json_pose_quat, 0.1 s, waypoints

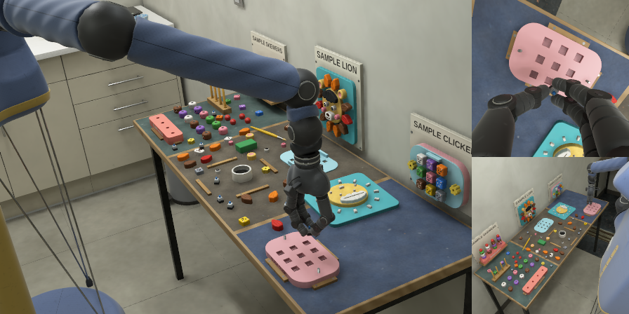R 323 -1044 888, 0 1 -100, -2 100 1, 2, tips 0 -12 176, 15 12 178, -15 12 178. Base. Camera -621 -1880 1735, 59 67 -45, 71 -70 -11
{"arm": {"position": [0.323, -1.044, 0.888], "rotation": [0.000, -0.012, 1.000, 0.005], "gripper": 0.002, "thumb": [0.000, -0.012, 0.176], "index": [0.015, 0.012, 0.178], "middle": [-0.015, 0.012, 0.178]}, "base": [0.000, 0.000, 0.000]}

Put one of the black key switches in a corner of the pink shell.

{"arm": {"position": [0.315, -1.089, 0.884], "rotation": [-0.003, -0.167, 0.986, -0.001], "gripper": 0.000, "thumb": [0.000, -0.006, 0.173], "index": [0.015, 0.007, 0.176], "middle": [-0.015, 0.006, 0.175]}, "base": [0.000, 0.000, -0.001]}
